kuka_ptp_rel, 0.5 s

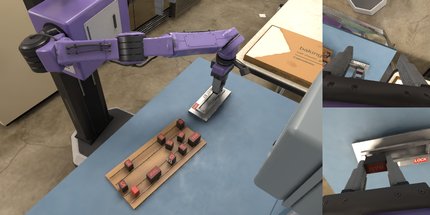R joints 100 -20 59 33 -27 -96 -92, 572 109 68, 0 0 -100, -19 -98 0, 43. L joints 154 55 71 127 0 -121 111, 298 169 310, 0 0 -100, 0 100 0, 94. Torso joints 652. Camera 698 -629 773, -30 57 -76, 88 47 0

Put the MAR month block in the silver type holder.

R: PTP_REL {A1 -2.12, A2 -1.08, A3 -1.03, A4 -1.88, A5 -0.82, A6 1.25, A7 -1.10}
R: GRIP(33.1)
